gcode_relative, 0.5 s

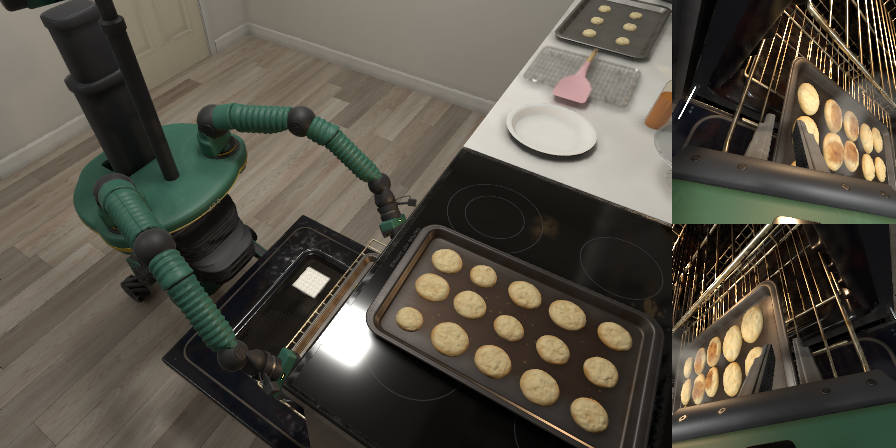R 789 -253 189, 65 38 -66, 0 -86 -50, 27. L 789 235 189, 65 -38 -66, 0 -87 50, 27. Base. Camera 1070 -587 1330, -37 55 -75, 83 55 -1

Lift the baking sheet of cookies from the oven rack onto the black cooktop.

T1 G91 G1 X16.1 Y8.3 Z-16.3 A-0.1 B-0.3 C-0.3 S27.0
T2 G91 G1 X16.7 Y-9.6 Z-15.8
